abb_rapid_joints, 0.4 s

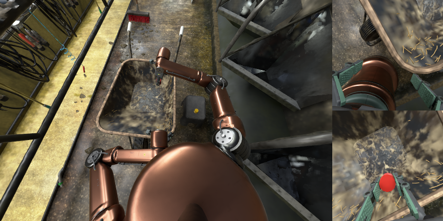R joints 60 58 -30 98 69 -94 5, 751 -330 611, 14 10 -99, 58 -82 -1, 39. L joints 73 20 -70 142 66 -115 128, 350 -48 595, 0 0 -100, 0 -100 0, 138. Torso joints 112. Camera 283 -35 1369, 28 -22 -93, -62 -78 0
T_ROB_R: MoveAbsJ [60.2,58.2,-30.2,97.9,68.9,-94.0,5.4], vmax, fine, tool0;
T_ROB_R: g_MoveTo 38.8;
T_ROB_L: MoveAbsJ [73.2,19.7,-70.4,141.8,66.0,-115.1,128.2], vmax, fine, tool0;
T_ROB_L: g_MoveTo 138.0;
Set_torso [111.9];

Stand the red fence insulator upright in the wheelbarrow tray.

T_ROB_R: MoveAbsJ [64.6,46.0,-38.4,83.6,60.4,-86.6,3.8], vmax, fine, tool0;
T_ROB_R: g_MoveTo 29.9;
T_ROB_L: MoveAbsJ [73.2,19.8,-70.4,141.8,65.9,-115.1,128.1], vmax, fine, tool0;
